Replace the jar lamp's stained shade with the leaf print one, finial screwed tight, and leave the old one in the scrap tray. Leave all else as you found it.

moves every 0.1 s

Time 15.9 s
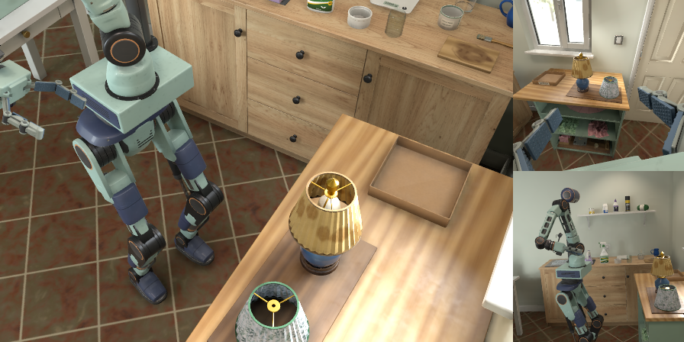C549 R399698458587529461468472409138e388618527

hold
B505500500
B519500500
B534500500
B543500500
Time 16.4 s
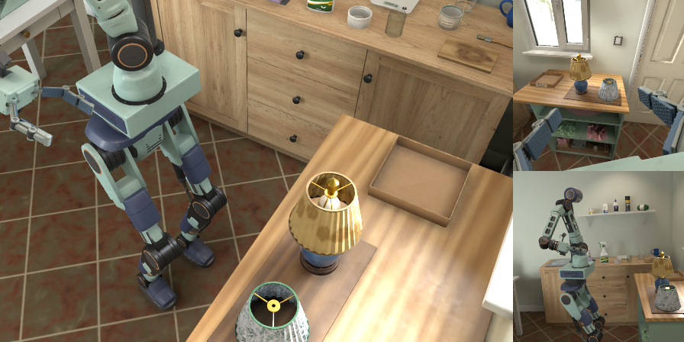C549 R407698451587529461468472409138e394618522

B542500500
B532500499
B515500499
hold
hold
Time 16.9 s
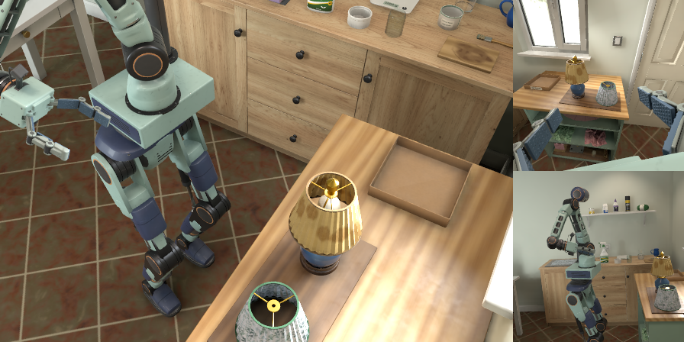C549 R415698444587529461468472409138e404618513

hold
hold
hold
hold
R512499498501502502497
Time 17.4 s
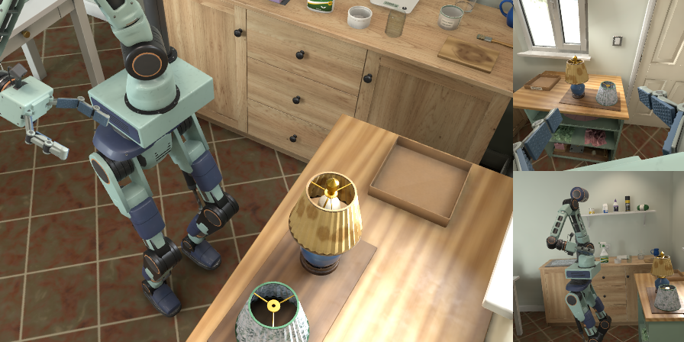C549 R415698444587529460468472409138e404618513

R525499496502504504493
R539499495504505507500
R543499494504506508500
R529499496503504505500
R510499499
